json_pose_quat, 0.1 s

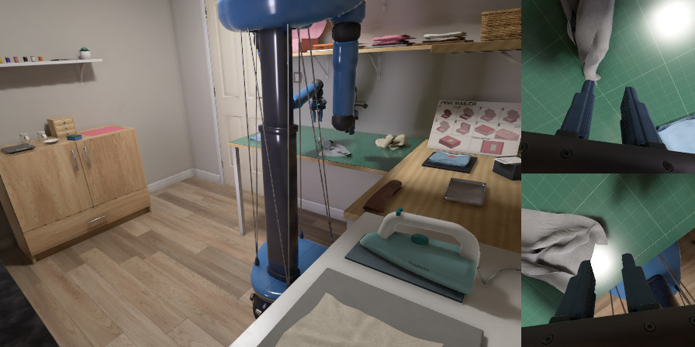R 386 -110 956, 10 -1 -100, -53 -85 -5, 32. L 555 193 963, 6 2 -100, -74 67 -3, 32. Base. Camera -1204 -838 1380, 70 62 -36, 64 -76 -6
{"right": {"position": [0.386, -0.110, 0.956], "rotation": [0.011, -0.960, 0.274, -0.048], "gripper": 0.032}, "left": {"position": [0.555, 0.193, 0.963], "rotation": [0.031, -0.406, 0.913, -0.005], "gripper": 0.032}, "base": [0.000, 0.000, 0.000]}

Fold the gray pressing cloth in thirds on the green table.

{"right": {"position": [0.387, -0.111, 0.953], "rotation": [0.012, -0.946, 0.320, -0.047]}, "left": {"position": [0.541, 0.182, 0.960], "rotation": [0.033, -0.333, 0.943, -0.003]}}
